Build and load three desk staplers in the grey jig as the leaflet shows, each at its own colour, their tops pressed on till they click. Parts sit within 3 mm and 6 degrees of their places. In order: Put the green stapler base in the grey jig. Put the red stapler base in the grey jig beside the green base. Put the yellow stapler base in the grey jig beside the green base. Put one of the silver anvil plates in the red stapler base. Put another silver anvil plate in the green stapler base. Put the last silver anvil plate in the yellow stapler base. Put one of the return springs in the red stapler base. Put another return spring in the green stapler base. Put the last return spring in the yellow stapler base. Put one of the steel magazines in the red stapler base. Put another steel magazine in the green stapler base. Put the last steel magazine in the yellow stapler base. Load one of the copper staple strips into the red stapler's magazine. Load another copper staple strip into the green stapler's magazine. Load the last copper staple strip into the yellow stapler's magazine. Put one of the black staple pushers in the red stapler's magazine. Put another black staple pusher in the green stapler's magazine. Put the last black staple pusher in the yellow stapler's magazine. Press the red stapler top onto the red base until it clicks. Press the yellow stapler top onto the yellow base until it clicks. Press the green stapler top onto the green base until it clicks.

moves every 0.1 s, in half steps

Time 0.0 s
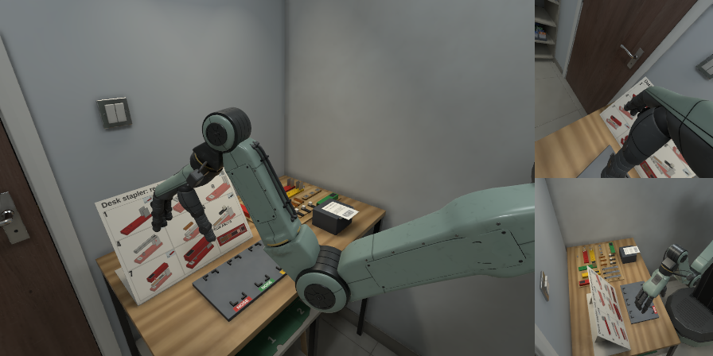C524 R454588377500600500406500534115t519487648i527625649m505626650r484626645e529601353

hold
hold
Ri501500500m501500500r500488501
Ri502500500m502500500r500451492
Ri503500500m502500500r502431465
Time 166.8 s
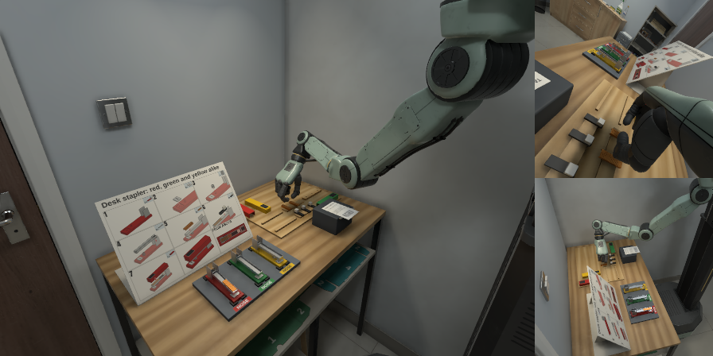C524 R523640504500600499426499432006t522538629i524575631m508552590r487549580e572585446

R528522565502500499500
R515524537
R507522517
hold
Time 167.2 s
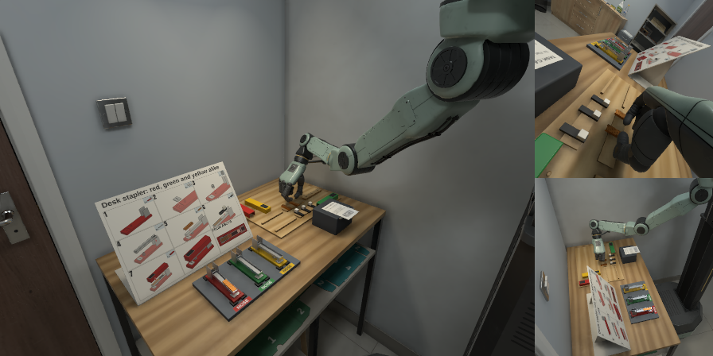C524 R526644511500600499426499432006t522538629i524575631m508552590r487549580e572577455

hold
hold
hold
R499510498
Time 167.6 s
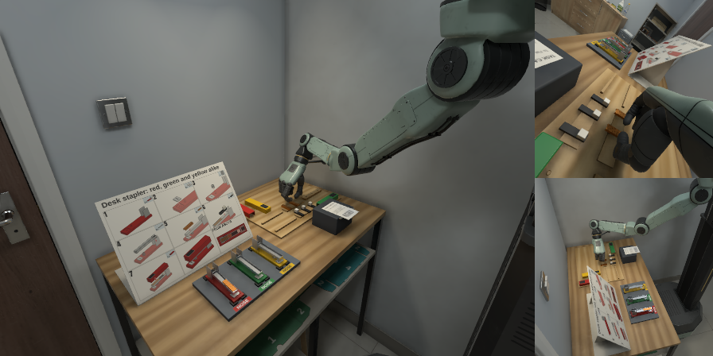C524 R526644511500600500426500432006t522538629i524575631m508552590r487549580e572577455

R499520498500498500500
R500520500
R501514502
R500510500
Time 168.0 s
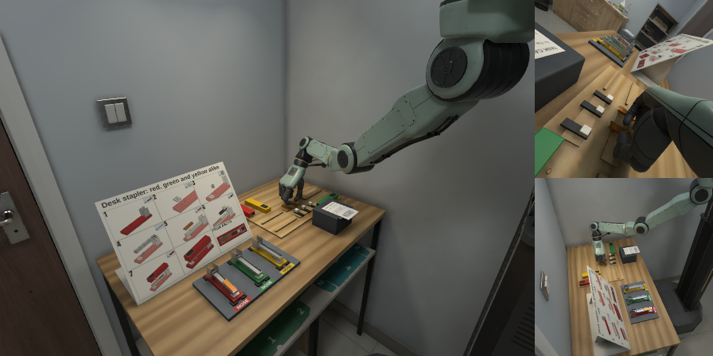C524 R526649511500600500427500432006t522538629i524575631m508552590r487549580e572576456

R500508500
R500504500
hold
hold
Rt500503500i500496500
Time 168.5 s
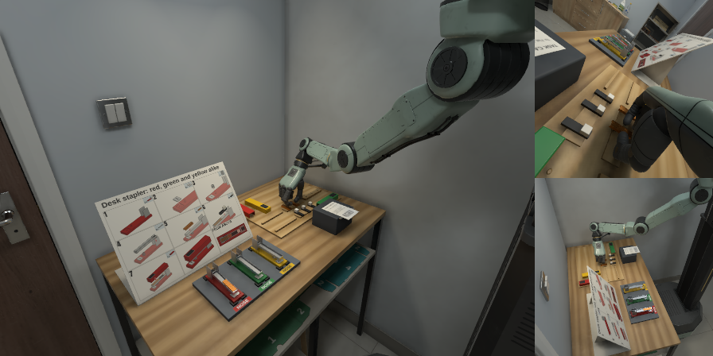C524 R526649511500600500427500432006t522538629i524575631m508552590r487549580e572576456

Rt500504500i501495500
Rt500504500i501495500
Rt500503500i501495500
Rt500503500i500495500
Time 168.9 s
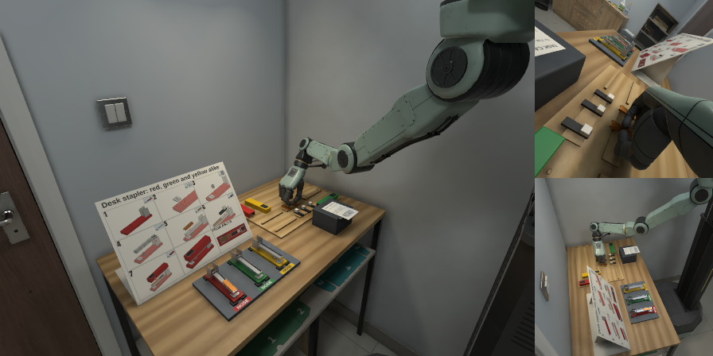C524 R526649511500600500427500432000t522542629i525569631m508552590r487549580e572576456

Rt500499499i500499499
Rt500502498i500497497m500500498r500500498
Rm500500496r500500496
Rt501505498i501495498
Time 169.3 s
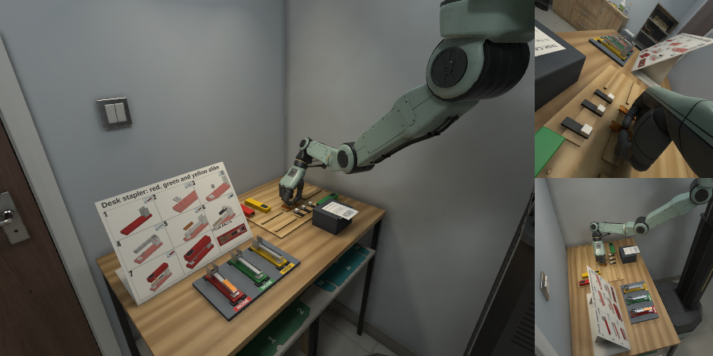C524 R526649511500600500427500432000t522542629i524569630m508552587r487549577e572576456

Rm500500496r500500497
Rt501506498i501494498m500500496r500500497
Rt501507497i501494497m500500496r500500497
Ri501493497m500500496r500500497
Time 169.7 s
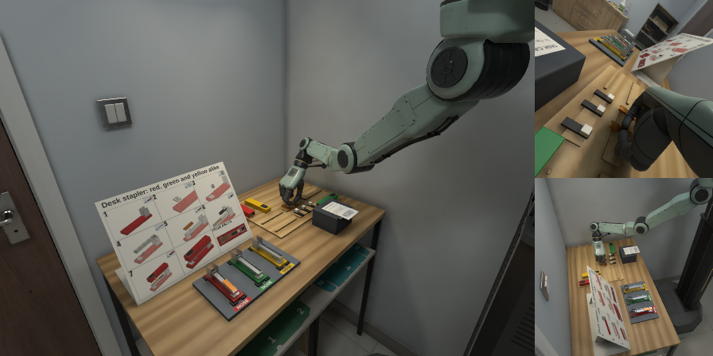C524 R526649511500600500427500432000t522542629i524568631m508552582r487549573e572576456

R500492500t501508496m500500496r500501497
R500478500
R493468488i502493496m500501497r500501497
R485466463
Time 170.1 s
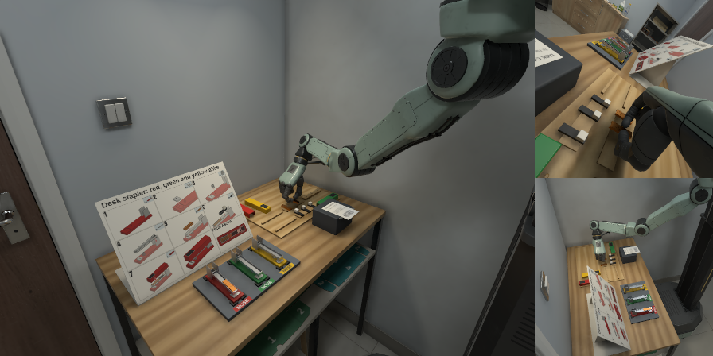C524 R525644509500600500427500432000t522542629i525568631m508553577r487550569e572578454

R475470441
R469474424m500501499r499502499
R465480412
R462484403
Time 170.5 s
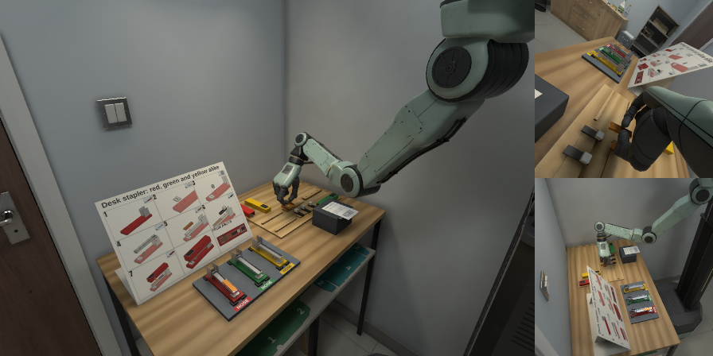C524 R519639495500600501427501432000t522542629i525568631m508554576r486552568e572589441

R459486393
R455488386
R454488384498502501500
R457490385
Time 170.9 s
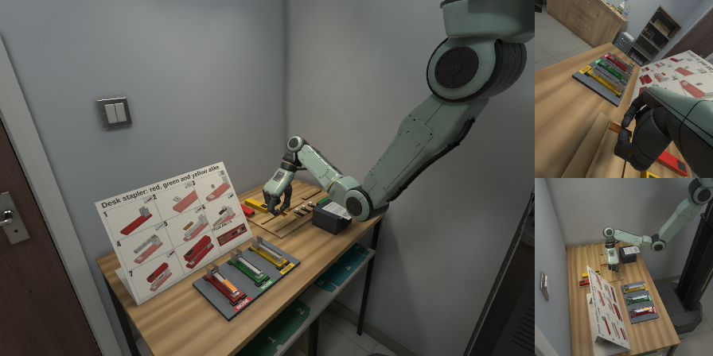C524 R509636468500600501426501433000t522542629i525568631m508554576r486552568e572599423

R457492385
R456494383
R457496385
R459498384
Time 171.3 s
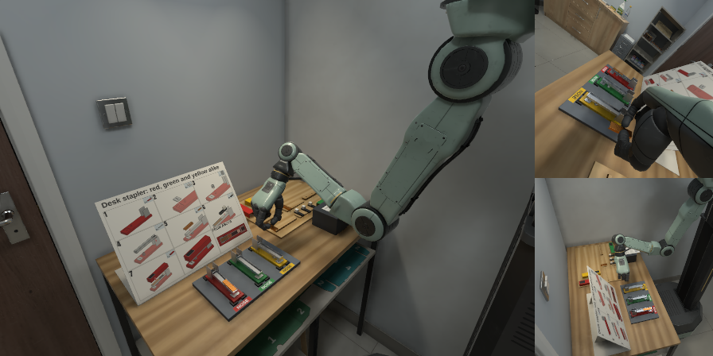C524 R500634443500600501426501433000t522542629i525568631m508554576r486552568e574604409

R459498384
R459502384
R459506384
R463510395
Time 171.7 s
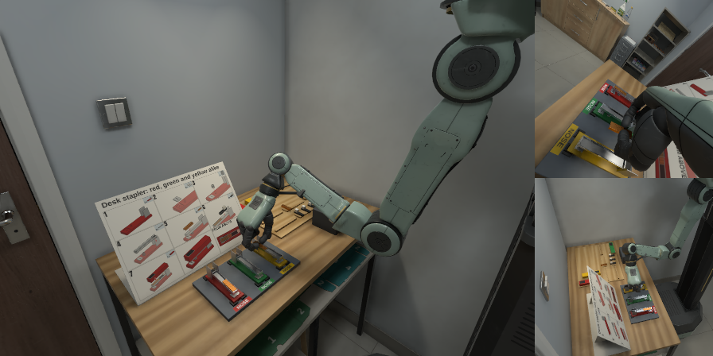C524 R491635417500600501426501433000t522542629i525568631m508554576r486552568e576607398

R470514414498502501500
R481520442
R489524472
R497518490
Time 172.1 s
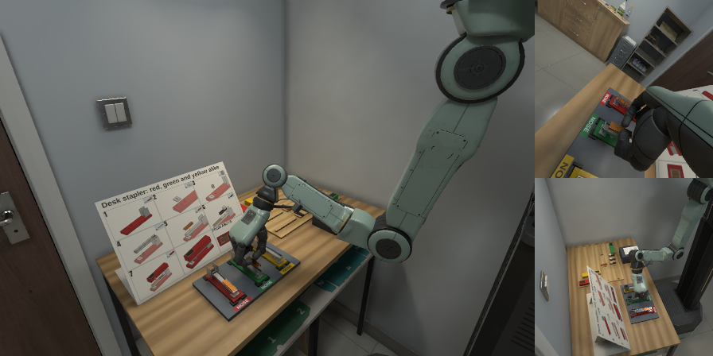C524 R487639407500600501426501433000t522542629i525568631m508554576r486552568e578608393

R499510498
hold
R500500500
hold
R500498500494504497500
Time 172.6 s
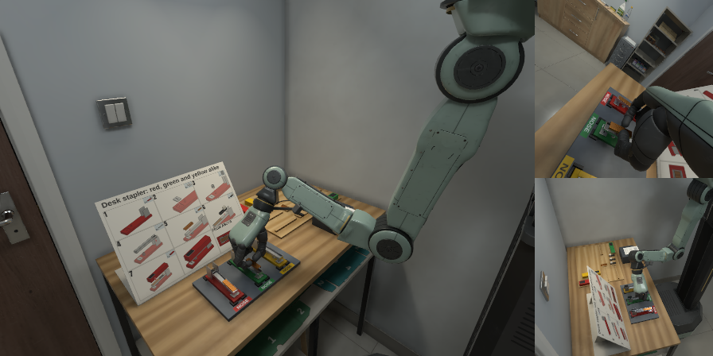C524 R487640407500600500426500433000t522542629i525568631m508554576r486552568e579608393

R499498503485510492500
R499502503485510492500
R500510500
R500512500
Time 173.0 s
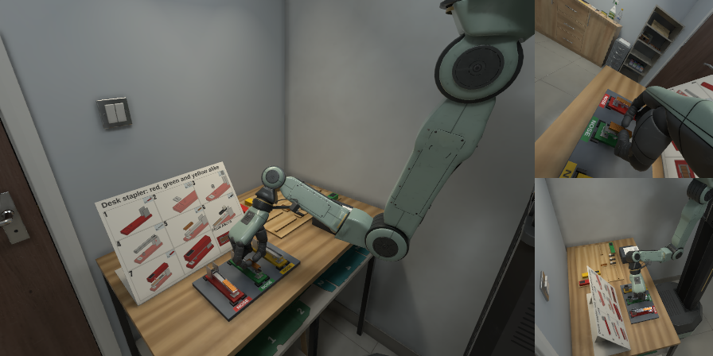C524 R487641407504600491422498438000t522542629i525568631m508554576r486552568e578608394

R500512500
R500510500
R500506500
R502504499t502508497i500492496
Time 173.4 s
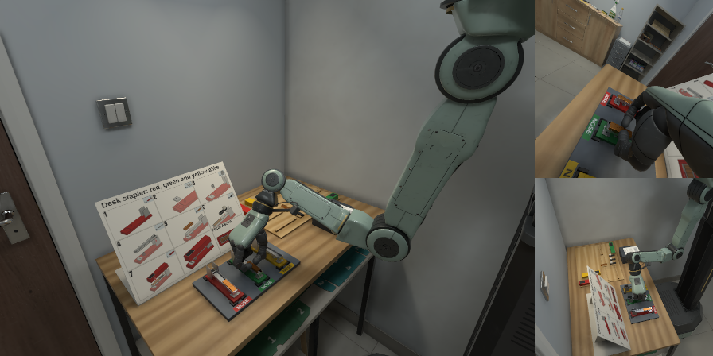C524 R487643407504600491422498438000t522542629i525568631m508554576r486552568e578608394

R504502495
hold
hold
Rt502508496i501493496
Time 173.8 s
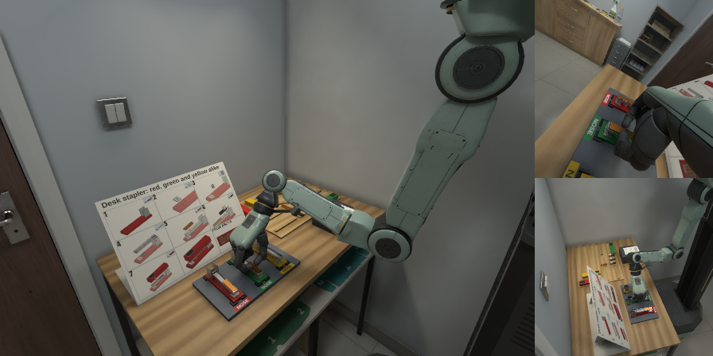C524 R488643406504600492422498438000t522542629i524568631m508554576r486552568e579608393

Rt501504498i501497498
R502502499t500499500i500500501
Ri500501500
hold
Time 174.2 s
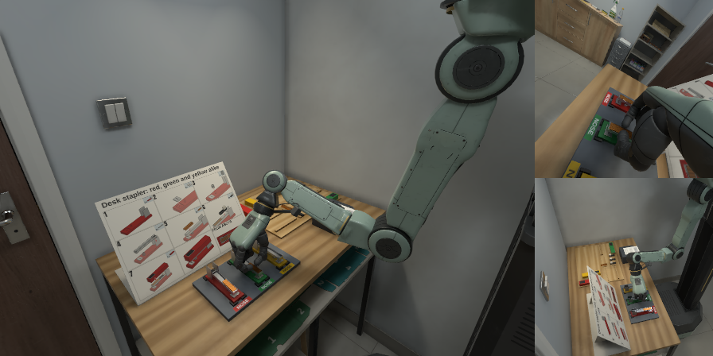C524 R488643406504600492422498438001t522541629i524568631m508554576r486552568e579608393

Rt500498500i500502499
Rt500497500i500502500
Rt500494500i499506500m500500501r500499501
Rm500499506r500498505
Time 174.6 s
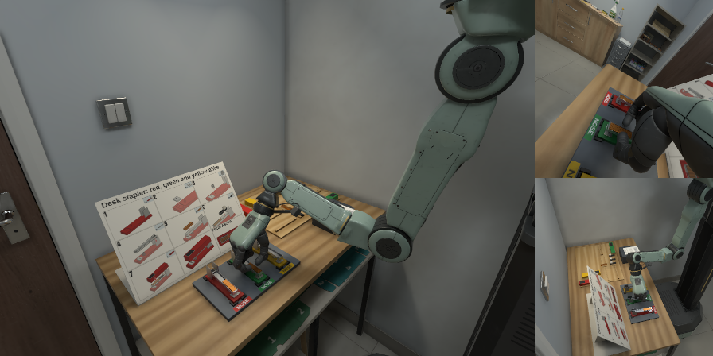C524 R488643406504600492422498438008t522537629i524573631m508554577r486551569e579608393

Rt500499500m500500507r501497508
R500498500t500502500m500500507r501498508
R500484500m500500506r500499506
R501470506m500498505
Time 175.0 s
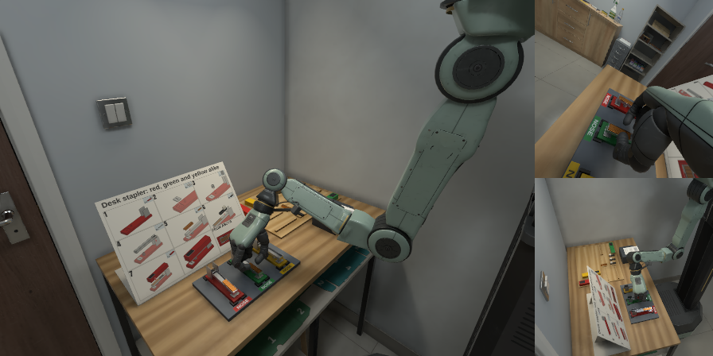C524 R488642406504600492422498438008t522537629i524575631m508554585r487549577e579608393

R509466534m500499504r500500502
R520468567
R528476596503498501500
R535486613
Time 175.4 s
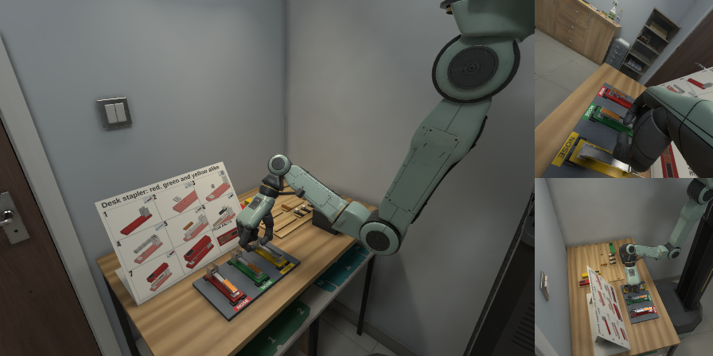C524 R493635422503600493422498437007t522538629i524575631m508552589r487549579e576607398

R536492619503498501500
R537498621504496500500
R538500623504496500500
R536502623504496500500
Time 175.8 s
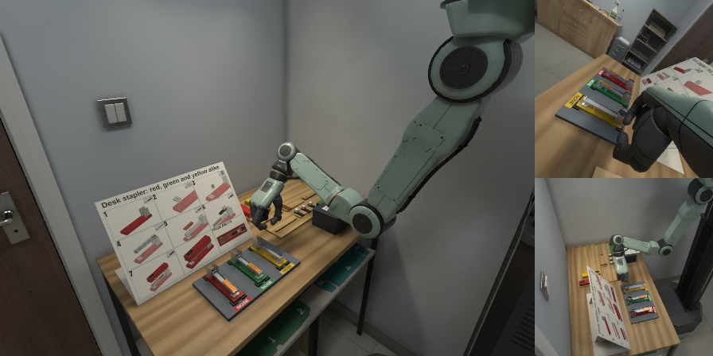C524 R501634449502600494424498435007t522538629i524575631m508552589r487549579e572603411

R536504623504496500500
R537506621505496502500
R537508621505498502500
R537510621504498500500
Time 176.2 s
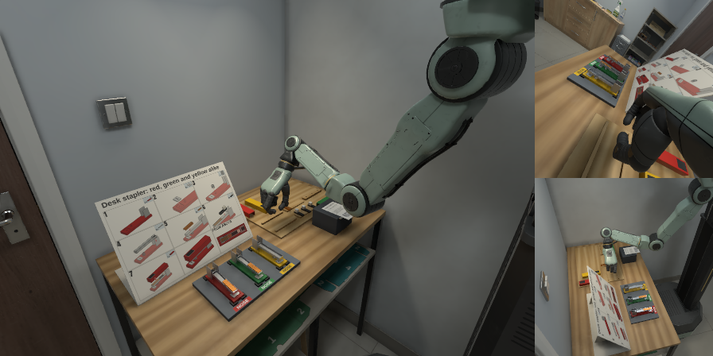C524 R509636476501600497425498434007t522538629i524575631m508552589r487549579e570597427

R536514619504498500500
R533518614505498502500
R529520598505498502500
R523522578504498500500
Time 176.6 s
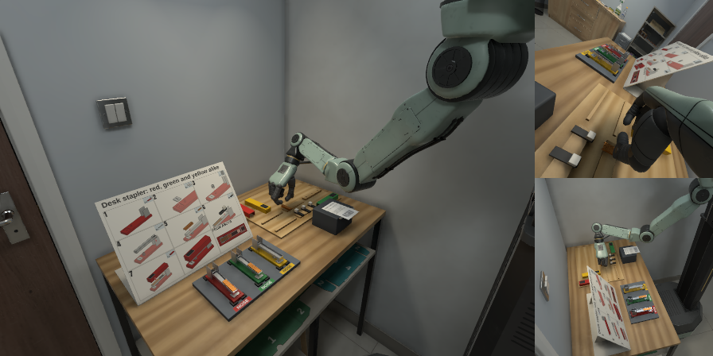C524 R515639497500600498426498432007t522538629i524575631m508552589r487549579e569586444

R515526549
R505526522
R501518506
hold
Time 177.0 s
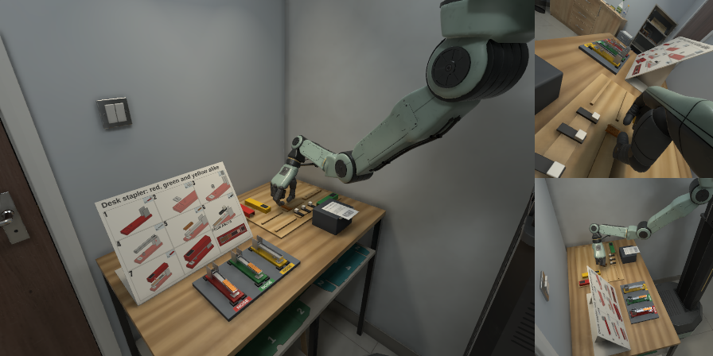C524 R517644503500600499427499432007t522538629i524575631m508552589r487549579e569581450

hold
R500508500502500499500
R500518500
R500520500
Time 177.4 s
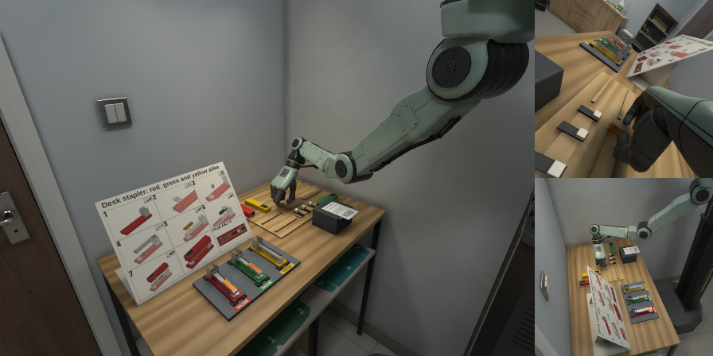C524 R517647503500600500427500432007t522538629i524575631m508552589r487549579e569581449

R500516500
R498510501
R500508500
hold
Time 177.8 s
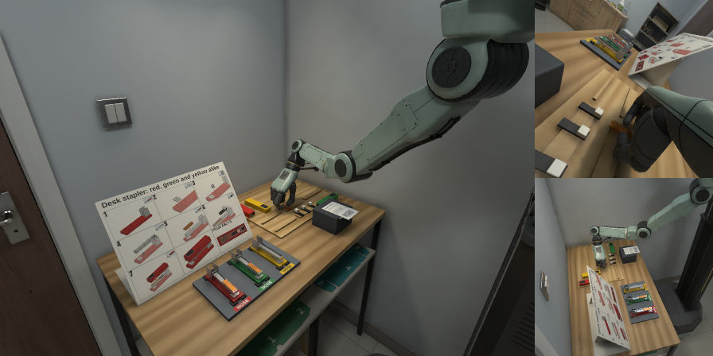C524 R517649504500600500427500432007t522538629i524575631m508552589r487549579e568581450

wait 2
Rt500503500i501496500
Rt500504500i501495500
Rt500504500i501495500
Rt500503500i500495500
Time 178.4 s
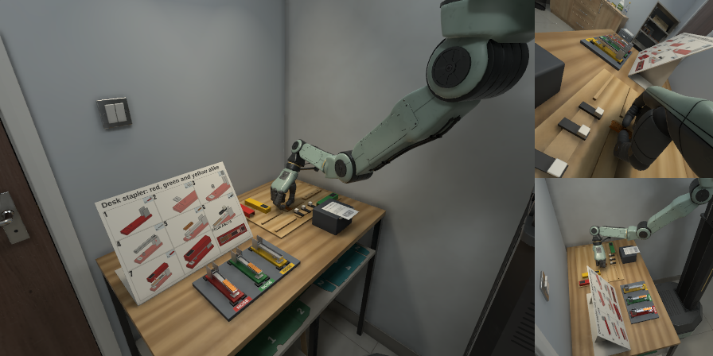C524 R517649504500600500427500432001t522541629i525570631m508552589r487549579e569581450

Rt500503500i500495500
Rt500499499i500499499
Rt500501498i501497498m500500499
Rt500503497i501496497m500500497r500500497
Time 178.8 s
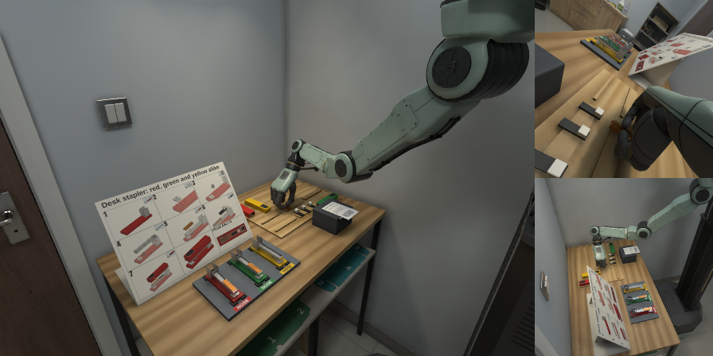C524 R517649504500600500427500432000t522541629i525568631m508552589r487549579e569581450

Rt501505498i501495498m500500496
Rt501506498m500500496r500500496
Ri501494497m500500496r500500497
Rt501508497i501493497m500500496r500500497
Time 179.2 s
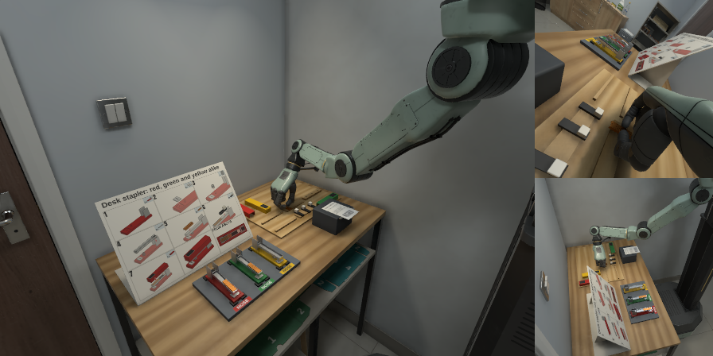C524 R517649504500600500427500432000t522541629i525568631m508553584r487549575e568581450

Rm500500496r500500497
R500492500i501492496m500500496r500501497
R500478500t501508496m500500496r500501497
R497466486
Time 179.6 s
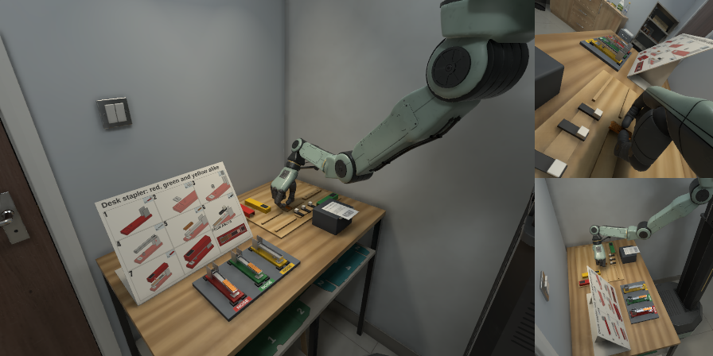C524 R517647504500600500427500432000t522541629i524568631m508553578r487550571e569581449

R490462460m500501498r500501497
R486464435
R484472418501500502500
R483480407m500501499r500501499
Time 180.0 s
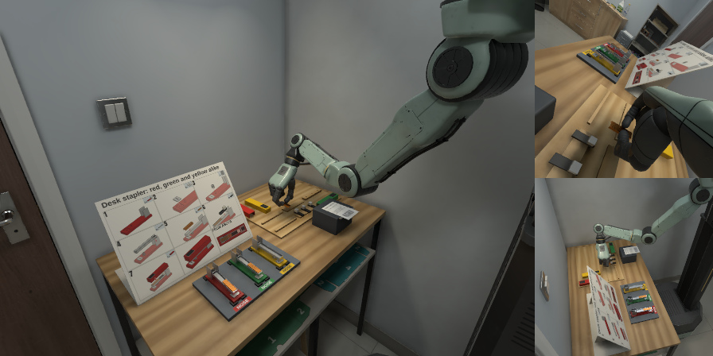C524 R515639491500600501427501432000t522541629i524568631m508554576r487550568e570590438

R480482398501498502500
R478484387
R477488381499500503500
R478490378
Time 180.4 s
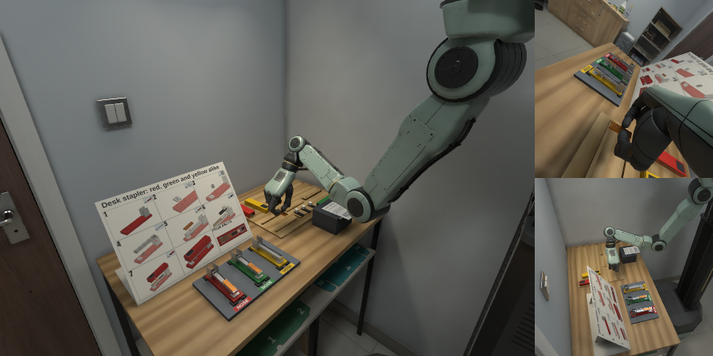C524 R510635468498600503427501432001t522541629i524568631m508555576r487551568e573600420

R478492378497500499500
R479496380
R479500380495498498500
R480504381
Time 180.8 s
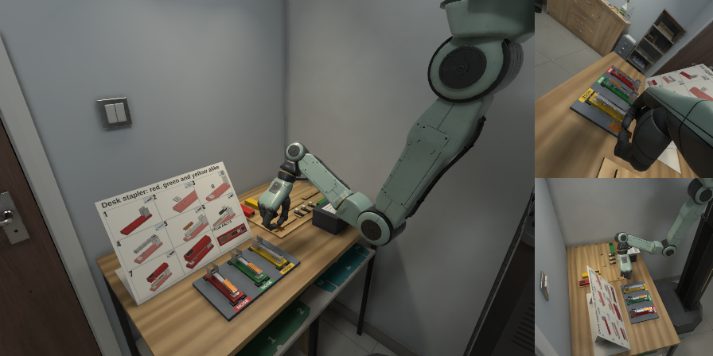C524 R506634442500600502427501432001t522541629i524568631m508555576r487551568e578606404

R483510396496500500500
R487516416
R492522447
R497526477
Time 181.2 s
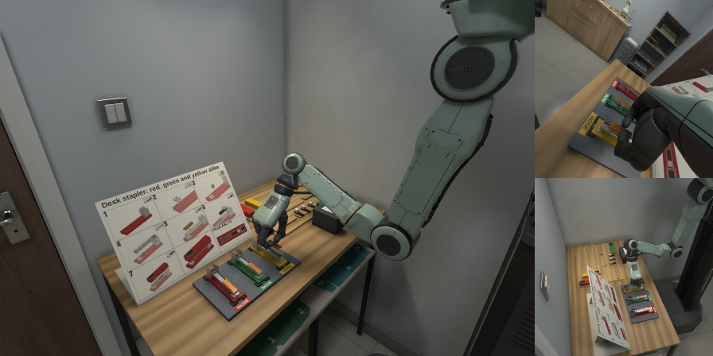C524 R503637424500600501427501432001t522541629i524568631m508555576r487551568e583608395

R499518494
hold
hold
R501504497500502496500
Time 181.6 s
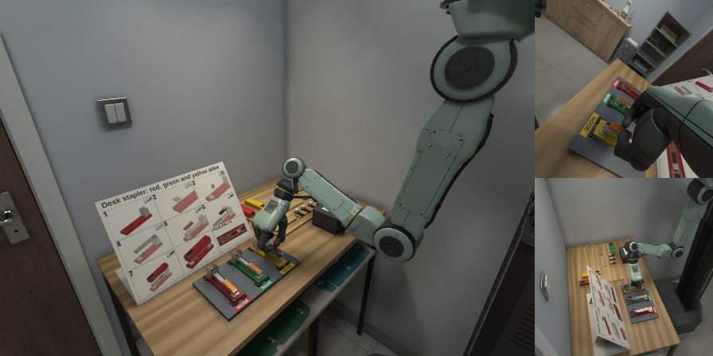C524 R503640423499600500427500432001t522541629i524568631m508555576r487551568e584609394

R499510498501504493500
R499510498
R500510500
R500508500
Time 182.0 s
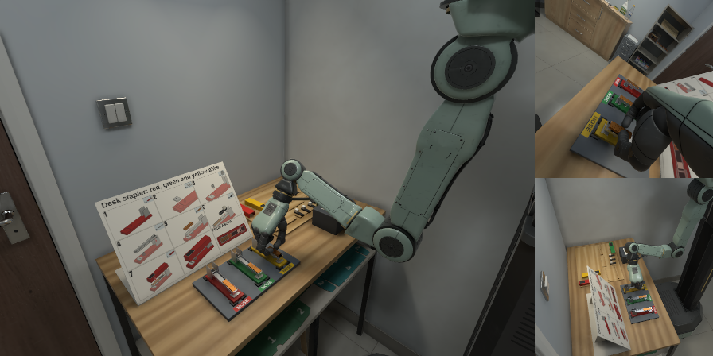C524 R503641423503600501426502433001t522541629i524568631m508555576r487551568e584609394

R502506499
R504504498
R503502496
hold
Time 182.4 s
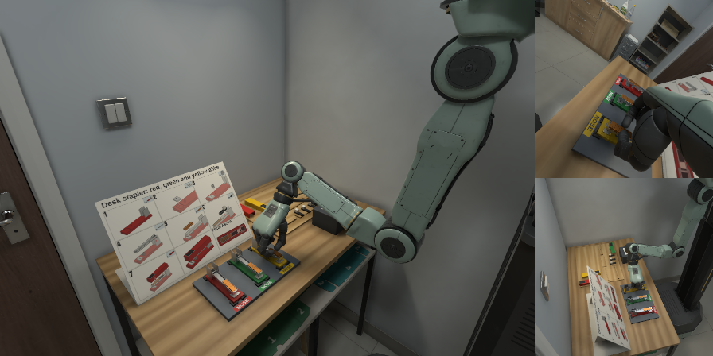C524 R504643422503600501426502433001t522541629i524568631m508555576r487551568e584609393

R502498499
hold
R500500500
Rt501506497i501494497
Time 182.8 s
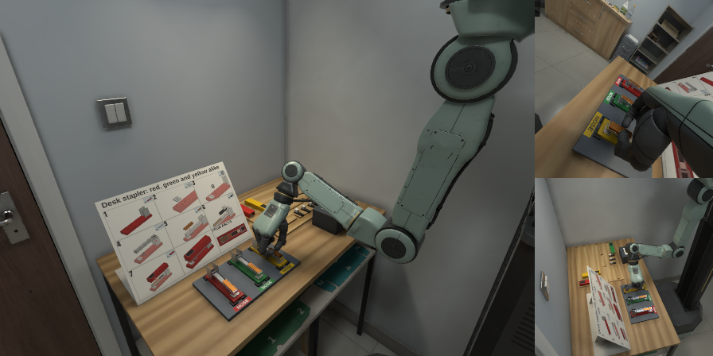C524 R504643422503600501426502433001t522541629i524568631m508555576r487551568e585609393

Rt500502499i500498499
R500502500t500499500i500501500
hold
Rt500498500i500502500
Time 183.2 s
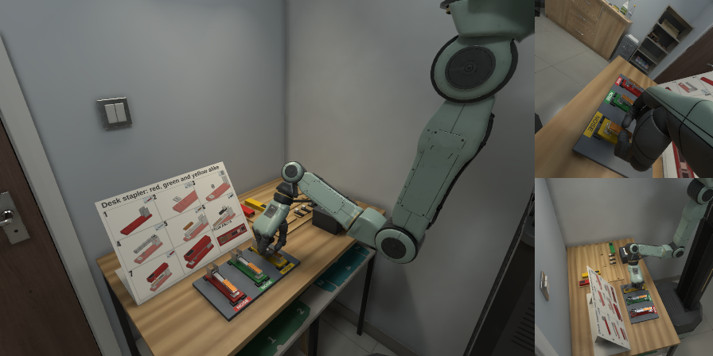C524 R504643422503600501426502433001t522541629i524568631m508555576r487551568e585609393

Rt500498500i499503500m500499502r500499502
Rt500496500i499506500m500499506r500498506
Rt500498500m500500507r500499506
Rm500500507r500499507
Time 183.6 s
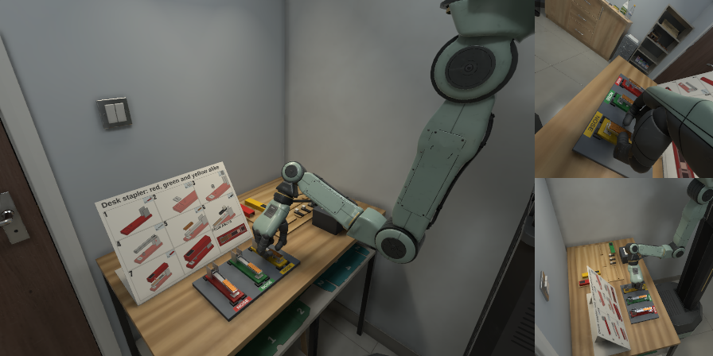C524 R504643422503600501426502433007t522538629i524574631m508554581r487550573e585609393

R500496500m500500506r500499506
R500482500m500499506r500499505
R500468500
R500466500
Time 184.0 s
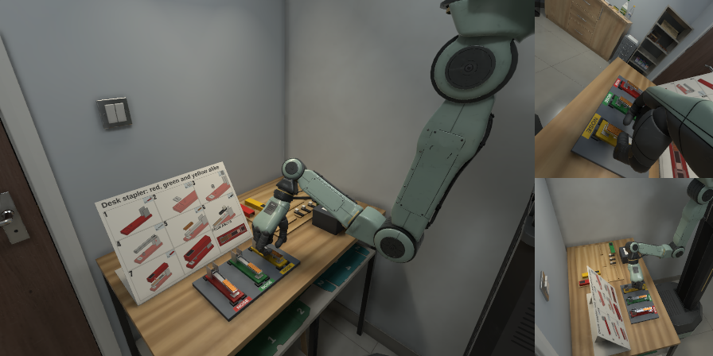C524 R504639422502600501426502433007t522538629i524575631m508553589r487548579e584609394

R500472500
R500484500
hold
hold
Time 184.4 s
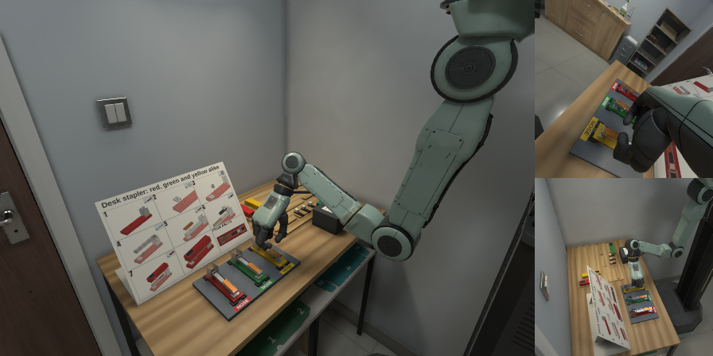C524 R504635422503600501426502433007t522538629i524575631m508553589r487548579e583608395

hold
Rt501499501i500501502
Rt501492509i498511512
Rt500474519i496530518
Rt501463518i497541513
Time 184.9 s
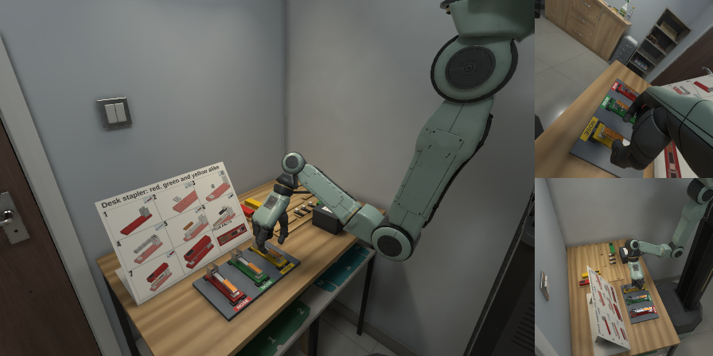C524 R504635422503600501426502433037t523519645i520599649m508553589r487548579e583608395

Rt498462507i499533503
Rt497476499i500518498
Rt497488498
hold
